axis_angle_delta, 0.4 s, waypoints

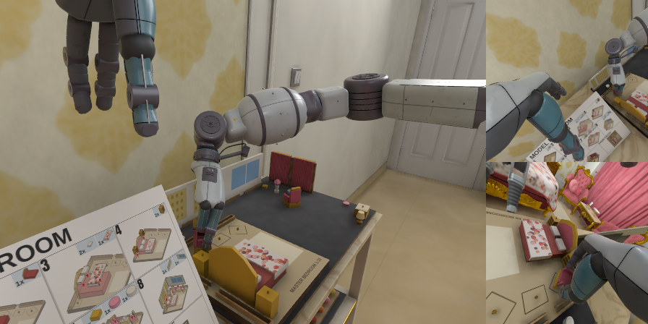R 644 211 882, 4 13 -99, -82 57 4, 24, tips 21 27 153, 22 88 155, 9 56 79. L 464 451 1228, 0 0 -100, -100 0 0, 119, tips 22 14 152, 30 -130 154, 6 -130 154. Base. Camera 130 564 1287, 70 -63 -34, -65 -76 5

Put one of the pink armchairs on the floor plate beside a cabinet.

right position: -0.1 -0.1 -0.3; rotation: 0.61 0.64 0.48 1.0; gripper: 0.9; thumb: 0.1 1.7 -0.4; index: 0.2 -1.8 -0.4; middle: 0.0 0.0 0.0
left position: 0.0 0.0 0.0
base: 0.0 0.0 0.0
